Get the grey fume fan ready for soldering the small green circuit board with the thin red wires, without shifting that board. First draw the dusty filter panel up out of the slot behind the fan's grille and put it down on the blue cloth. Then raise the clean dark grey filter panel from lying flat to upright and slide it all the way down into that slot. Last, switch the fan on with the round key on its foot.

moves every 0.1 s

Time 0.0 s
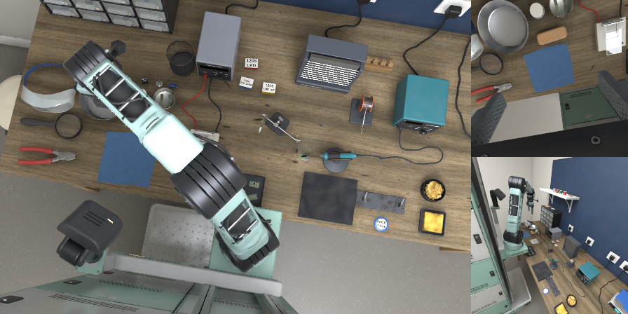C580 R426780334500600500599500484110e485703276

R500499499
R500497499
R499491499e500492500
R499483499e500483500
R499476499e500478500
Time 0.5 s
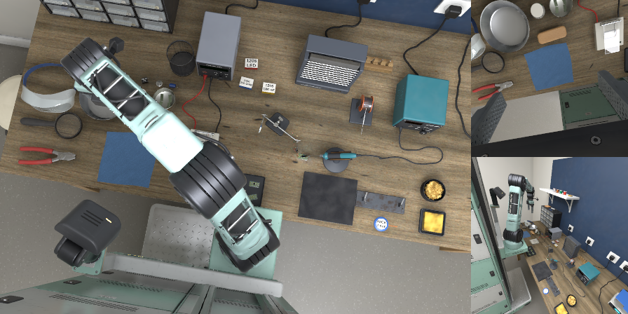C580 R426775334500600500599500484110e485699275

R500473499e500478499
R500475499e500479499
R500477499e500479500
R500480499e500479501
R500480500e500479501
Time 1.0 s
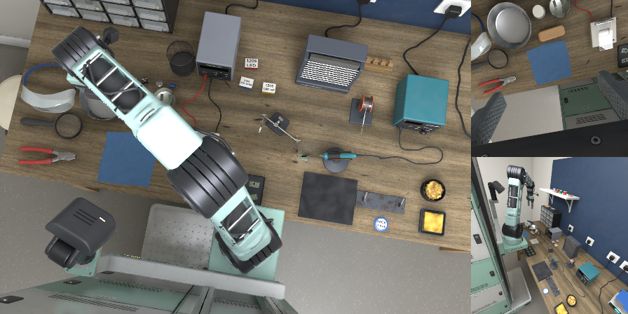C580 R426763334500600500599500484110e486688275

R500479499e500479500
R500479499e500479500
R499482499e499479501
R499490499e499484501
hold
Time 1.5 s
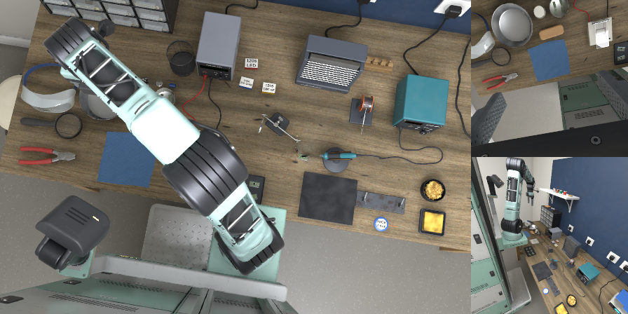C580 R426756334500600500599500484110e485678276

hold
hold
hold
hold
R505500501501502499500
R511502504501504498500
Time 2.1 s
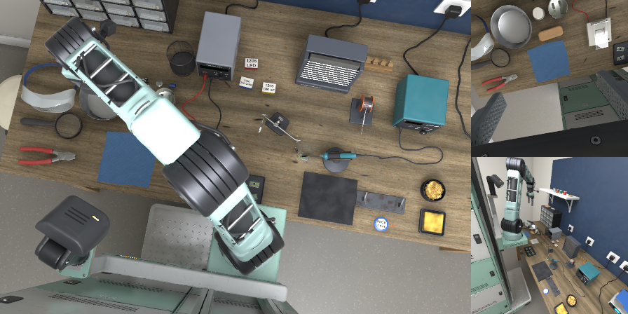C580 R428756335501600501598499482110e486678275

R521505508502508497500
R531509511503512496500
R543512515504516494500
R552514519505520492500
R558515521506522491500
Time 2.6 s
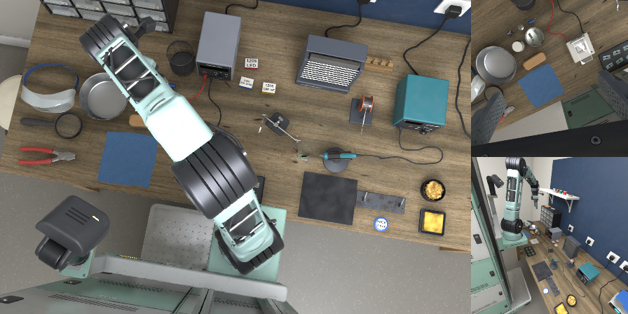C580 R448762343511599506589492456110e489677274

R559516521506522491500
R559516521506522491500
R559517521506523491500
R559516521506523491500
R560516521506523491500
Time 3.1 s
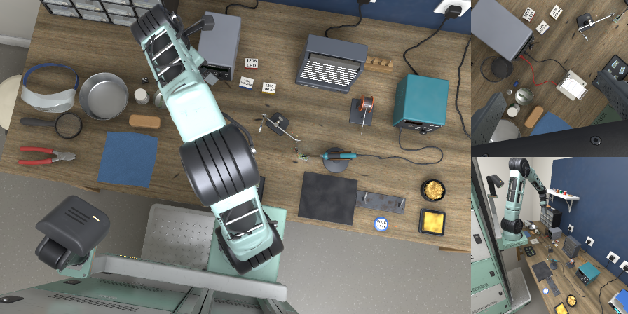C580 R479771355530595508563487423110e491678279

R559516520506522491500
R558516519506522491500
R559517519506522491500
R558518520506522491500
R558520519506522491500
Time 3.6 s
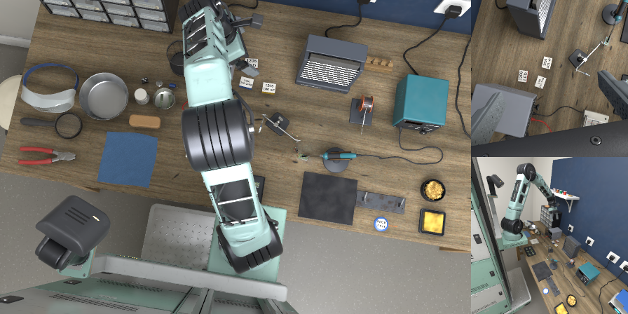C580 R509780366546589502525489404110e490683291

R556521519506522491500
R554521518506521492500
R552521517506520492500
R544518514505516493500
R534514510504513494500
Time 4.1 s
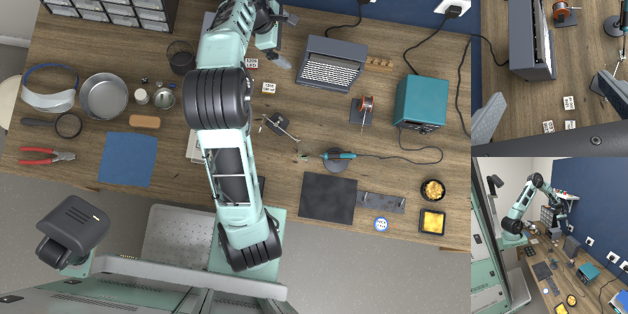C580 R535791376556582492490497401110e489694309

R524509507503509496500
R514505504502506498500
R506502501
hold
R499499499
hold
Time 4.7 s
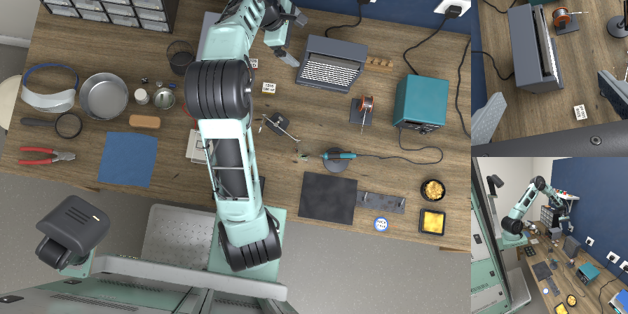C580 R541794378558581490482500402110e490698315

hold
hold
R499498499
R499497498
hold
hold
R499499499
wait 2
R502501499499500496495
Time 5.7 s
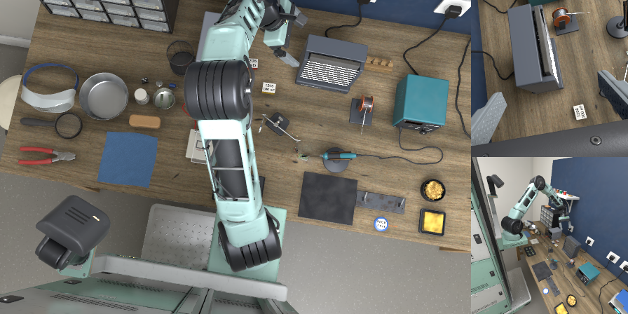C580 R541793377558581490482500402110e490698314

R506503498498500490480
R512507497497501483500
R517509497495501477465
R519510498494501473500
R519509498494500471472
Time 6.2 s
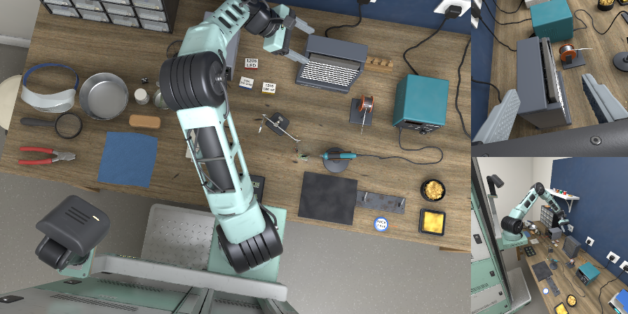C580 R548798377583554483481499402062e478711322

R519509497494500470500
R518509497495500472488
R516511498495500476500
R514513497496500481491
R510516497498500489500
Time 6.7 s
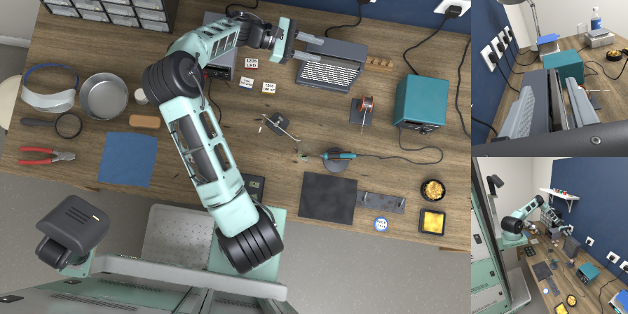C580 R557804376597514481481500402038e465738332

R508517497500500495500e503521508
R505514498e505512506
R503510498500500500500
hold
R501500498500500500497
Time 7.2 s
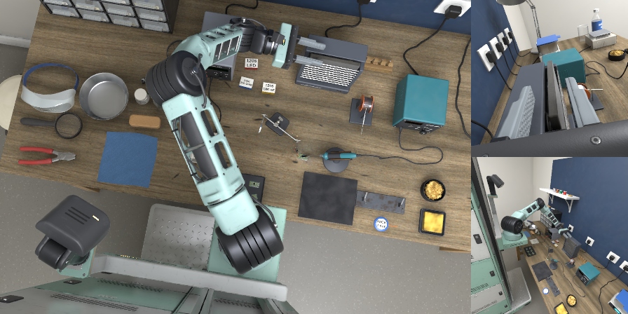C580 R559810376597512481480500402038e466745335

R500499499
hold
hold
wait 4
R499500499
R499501499
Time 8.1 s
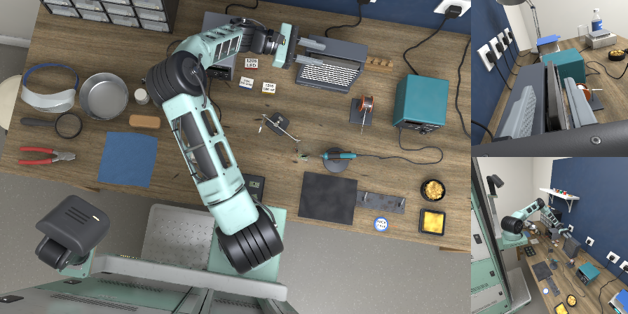C580 R559810376597511481480500402035e466746335

R500502499500500501500
R500502499
R500502499
R499502499
R499499499
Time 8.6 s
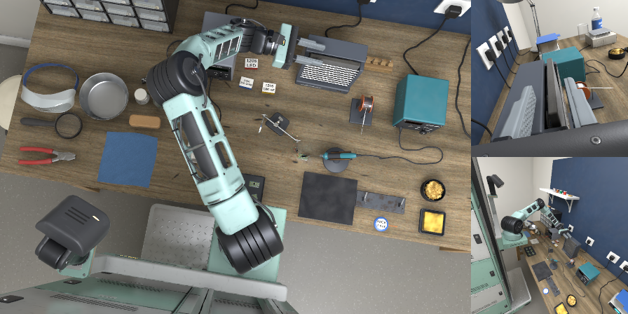C580 R559811376597512481480500402035e466746335

hold
hold
R500499498
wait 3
R500498499500501500465
hold
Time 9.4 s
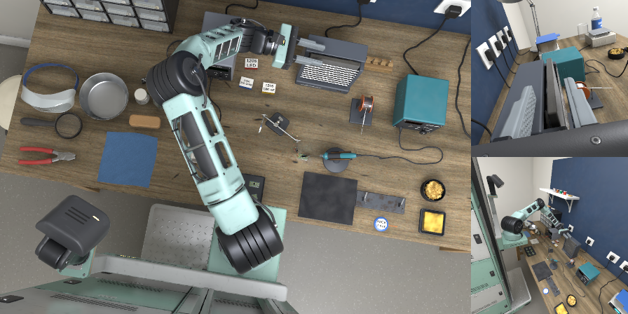C580 R559811376597512480480500402035e466746335

R500499499500500500500
R499499499
hold
hold
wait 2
R500496499
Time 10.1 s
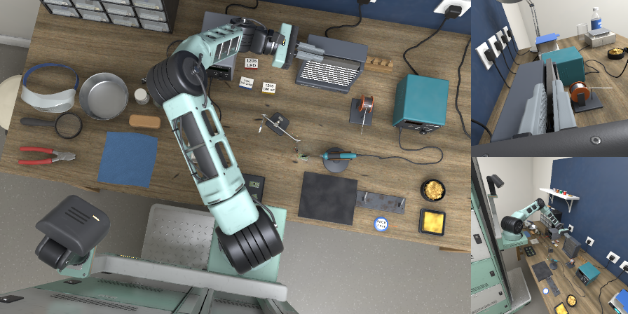C580 R559811376597512480480500402009e466746335

R500492499
R500484499
R499475498
R499463498
R499454499
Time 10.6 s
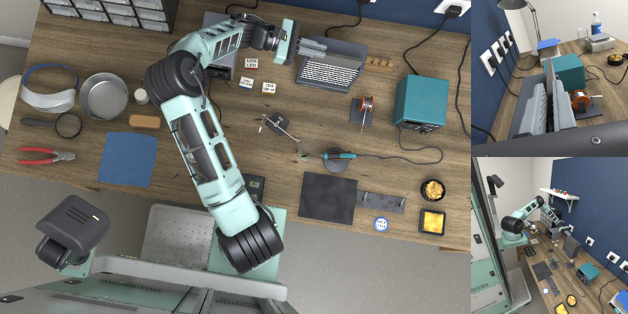C580 R559801376597512480480500402009e466738333

R500450499
R500449499e503465485
R499450499e504467485
R499453499e504471485
R499464499
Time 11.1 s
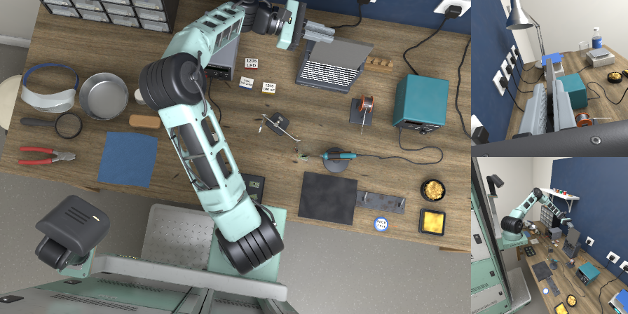C580 R559776376597513480480500402009e467721325

R500475498
R499488495499499499500
R498494489498498498500
R495497481496497497500
R491497474494495497500
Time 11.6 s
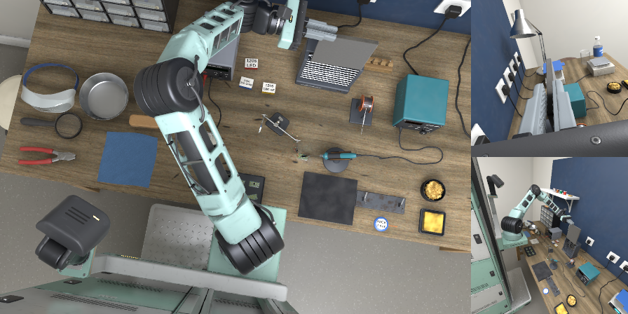C580 R558769372598510482483497402009e465716320

R484499469492493496500
R477502467491492494500
R468506469489491493500
R461509473488490493500e469501475
R455511479487489493500
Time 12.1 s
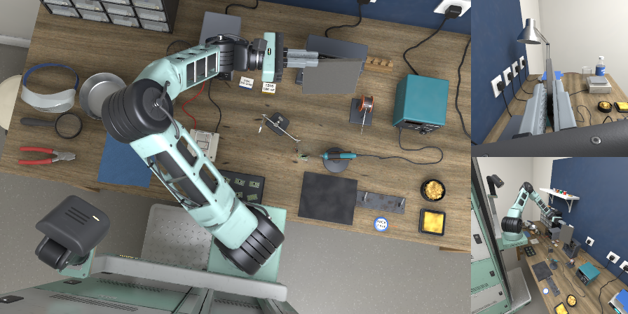C580 R545771357600497497497481402009e451714308

R451514482487489493500
R449515484488489492500
R449516485488489492500
R449517485487489493500
R450517485487490493500
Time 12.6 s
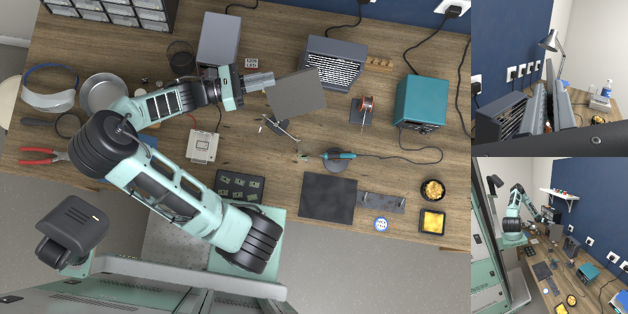C580 R520780348597486520513458410009e434720293

R449517485487490493500e478511473
R449518485487489492500e480511473
R449519485488489493500
R449519485488489493500
R448519485487489493500
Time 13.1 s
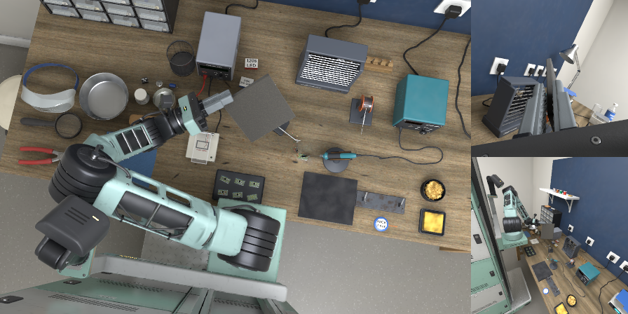C580 R493789340588480542522437425009e424726278

R448519485487489492500
R448519485487489492500e492506482
R449519485488489493500e496503490
R448519485487488493500e498501495
R447518485487488493500e498502496
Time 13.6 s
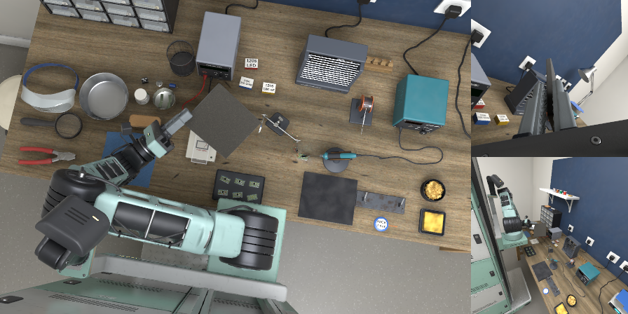C580 R466800331575481564525419447009e420729269

R447518485487489493500e498504497
R448518485488489493500e497506498
R449520486488489493500e496508499
R449522486488489493500e495510499
R450525486488489493500e494515499
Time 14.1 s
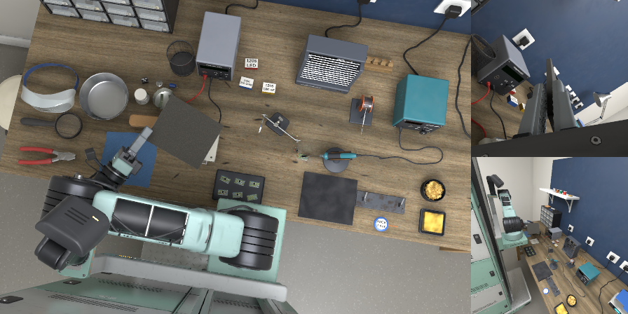C580 R439810323559489580522407471009e418733267

R451527486488489493500e493517497
R453530487488490493500e492522498
R455532487489490494500e492523498
R455534487489490494500e493525501
R456533487489490494500e493526499
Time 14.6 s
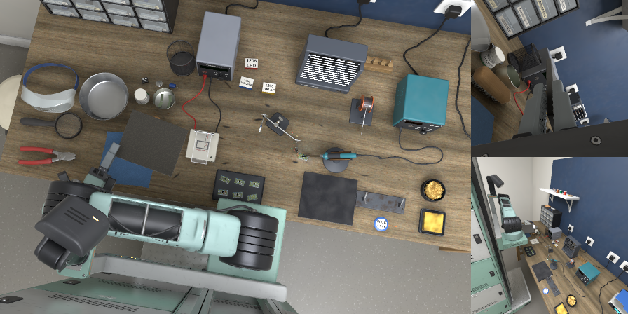C580 R415826315542500591513401494009e414744266

R458534487489490494500e493524490
R461533488490491495500e493524486
R467532489492492496500
R474530491494494497500
R484525494496496498500
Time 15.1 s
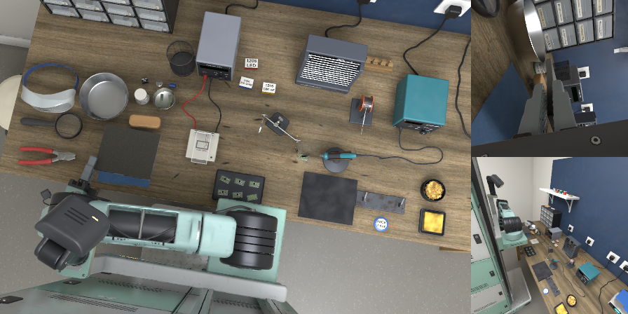C580 R397842309530511595503401510009e411757261

R491519496498498499500
R497513498
R500508499
R500503500
hold
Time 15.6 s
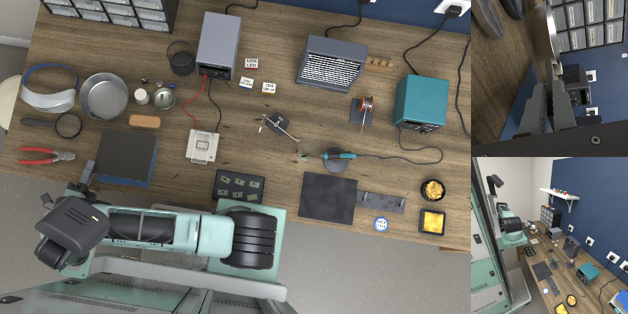C580 R394849308528512595502401512009e411763260

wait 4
R502500500
hold
hold
hold
R500504500
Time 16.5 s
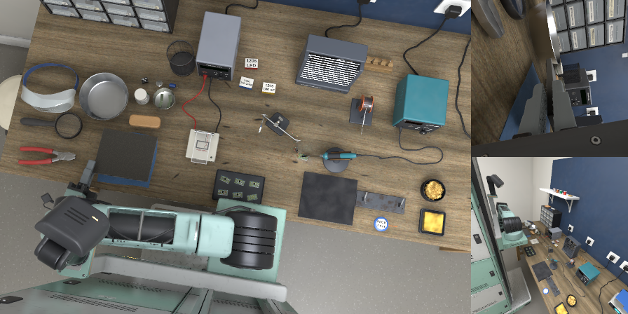C580 R395849308528512595502401512009e411763260

R500508500499500500500
R500511499
R500511499
R500509499
R500506500500499500510
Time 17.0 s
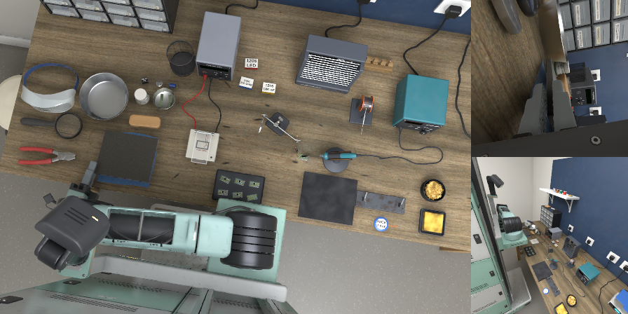C580 R395854308528513595502401513009e410768260

R500503500500499500507
hold
hold
R500499499
R501499499500500503500
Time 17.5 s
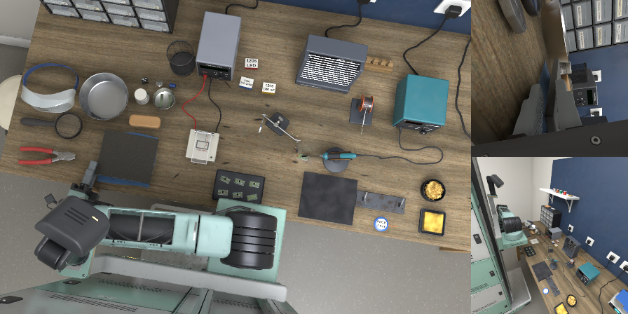C580 R394855308528513595502401513016e410769260

R501498499501500508504
R502497499502500513500
R503497499503500516506
R503497500504501517500e499492502
R502498500503501517500
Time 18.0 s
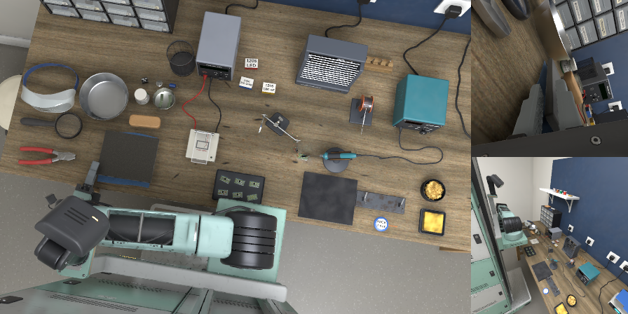C580 R396854307525516596524403510016e410765259

R500498500503500517500
R499499499503500517500
R497499500503500517500
R494500501503500516500
R492500502503500513500
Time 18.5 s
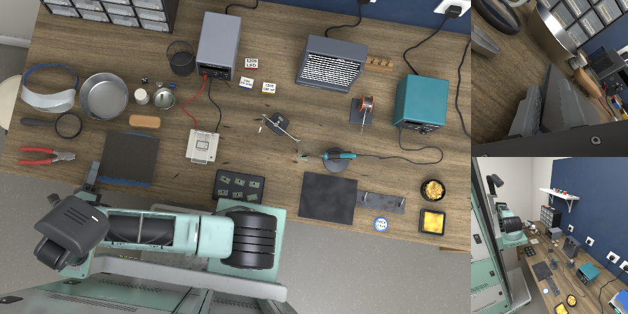C580 R394854308520518596552415505022e410763258

R491500502502500509500
R494500501501500505500
hold
hold
hold
R501495499
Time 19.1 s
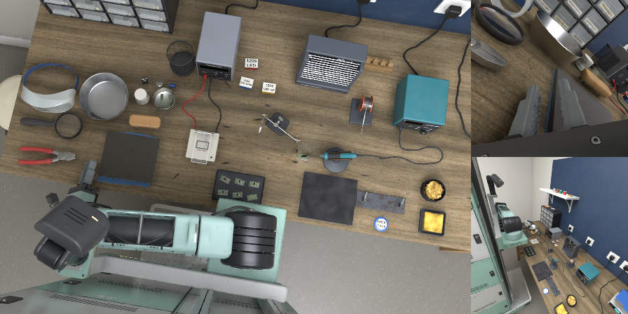C580 R392854308518518597559420504022e410764258

R501488499498500500500
R500478500496500501500
R500472500495500501500e506464511
R500480500e506477517
R500491500e504493518
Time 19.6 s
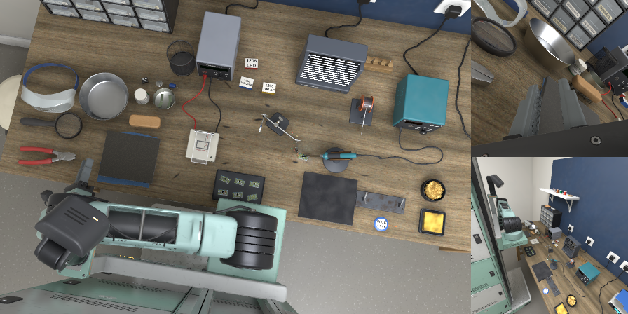C580 R392845308518524596560421509022e412752262

R501498500500500500506e503501519
R505488502497501501500e506487519
R511473506493502502519e513463521
R520464512491504502500
R531465517491506502519
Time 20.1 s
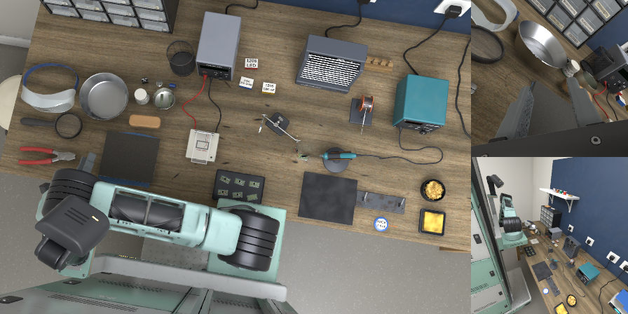C580 R396835311520532593562423513041e417740272

R539469522492508501500
R543472524493508501517
R546473526494509501500
R546472525494509501516
R544473525494508501500
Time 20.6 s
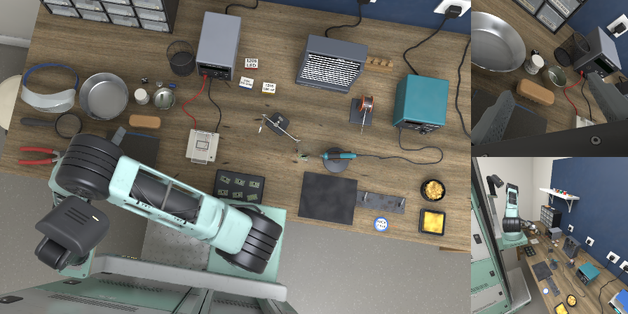C580 R418821324531544584565426514091e432717285

R545473525493508501513e540463519
R546474524493509501500e541466517
R546476522493509501506e541469512
R549482518493510502500e540472508
R552489512493511503500e538476506
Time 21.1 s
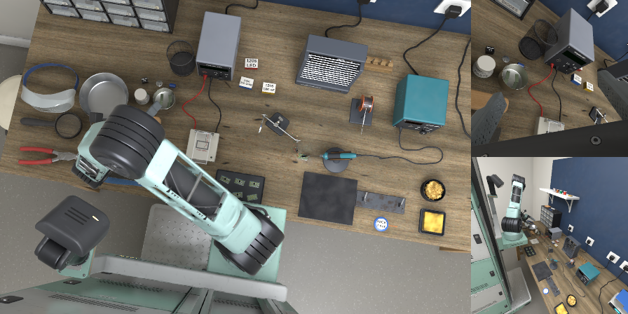C580 R441809336542555572569429513110e453700292

R556494508493512504500
R557499505492512505500
R558502503492512505500
R558502502492512505500
R557502502492513506500
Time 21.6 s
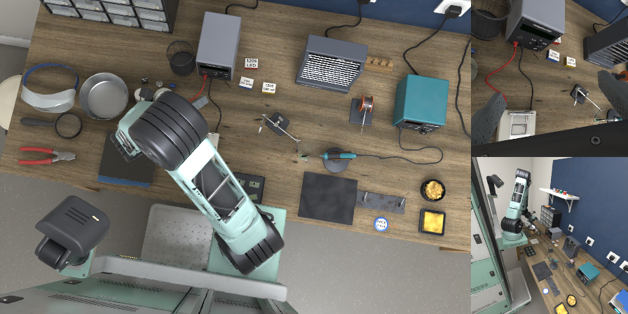C580 R471808340551567554577436507110e472690295

R554503502492513507500
R552503501493514508500
R549504500493515509500
R548504500494515510500
R546504500494515510500
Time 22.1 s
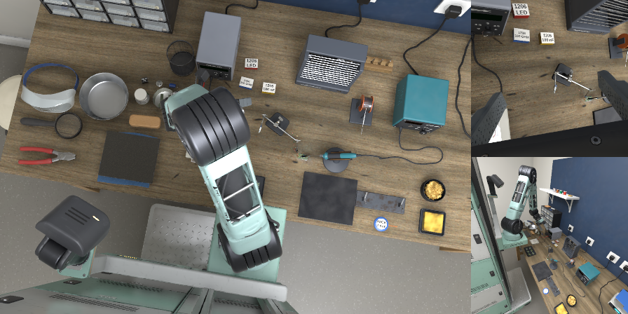C580 R498810341550581531586449494110e489685295

R544504497494515511500
R542505495495515511500
R542505491497516511500
R541505487498516512500
R540505485499515512500
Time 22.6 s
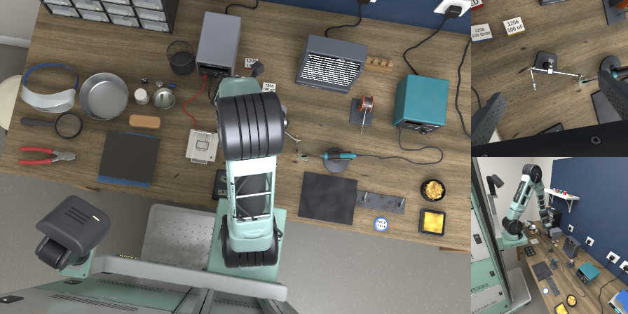C580 R520813339538592512590466473110e504683295

R539505484499515512500
R538505483500516512500
R536505482501516512500
R534505480502515512500
R533505479503515512500
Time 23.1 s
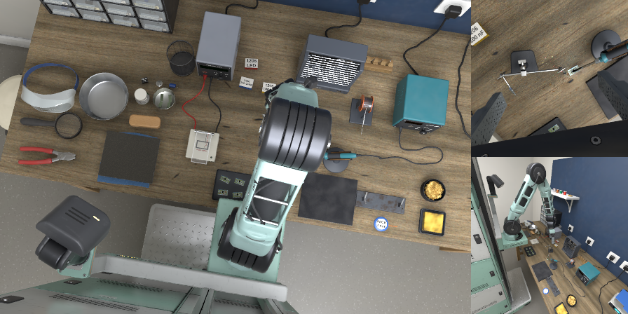C580 R540816331519598504585486449110e522682291

R532504479504515512500
R531504479504515511500
R531505477505515510500
R530506476506515510500
R529506474507516510500
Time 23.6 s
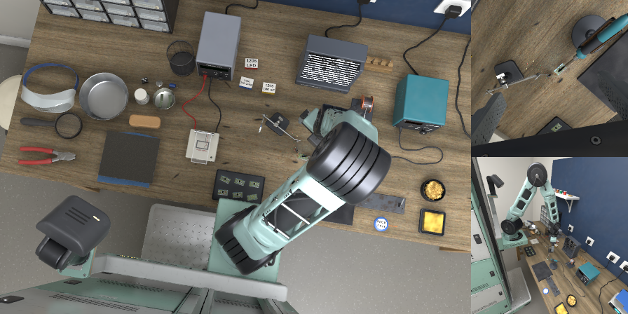C580 R557819320500600509569506427110e543684279

R528506474509516509500e544511453
R527506473509516509500e542514448
R526506472509515508500
R525507470510515507500
R522507468511516506500
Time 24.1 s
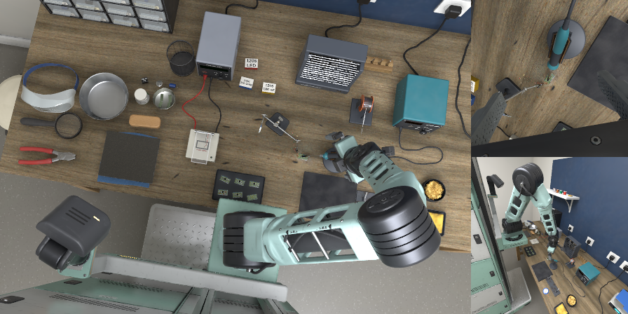C580 R571823307490596526544528415110e563691253

R520507467511516506500
R518507466511515505500
R514506472510512503500
R508505480507509502500
R503504487505506501500e500510477
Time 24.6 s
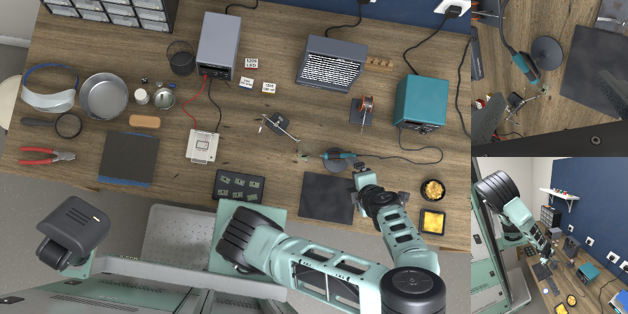C580 R580826292490589545520546414110e570702223

R502504488504505501500e499505488
R502505487503505501500e499502493
R503505488504505501500e500501497
R502506488504505501500e500502498
R501507488504506500500e501503497
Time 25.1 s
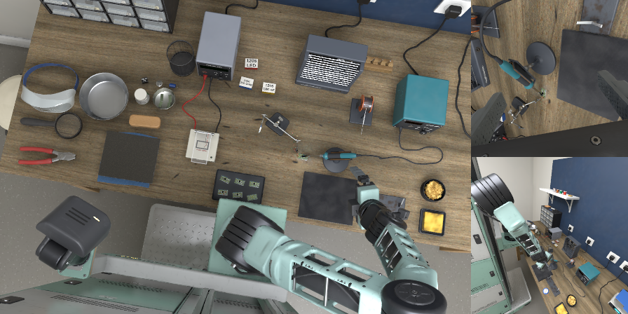C580 R582829286493585552511552416110e570704218

R499508488504506500500e503504497
R499508488504505499500e504505497
R500508488505505499500e504506496
R499511486506506500500e505510493
R497519478508510500500e509519487
